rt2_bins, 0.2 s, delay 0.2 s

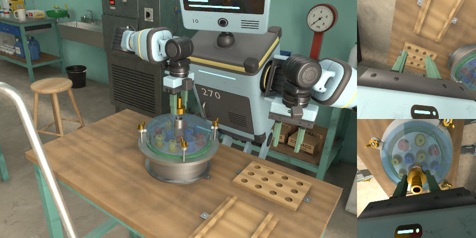R 418 8 1083, 0 1 -100, -100 1 0, 44. L 440 399 1092, 0 -1 -100, 14 -99 1, 46. Base. Camera 1208 618 1522, -71 -55 -43, -62 79 1

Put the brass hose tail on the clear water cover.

0 128 128 123 128 128 128 184 128 128 128 128 128 128 147 128 128 128
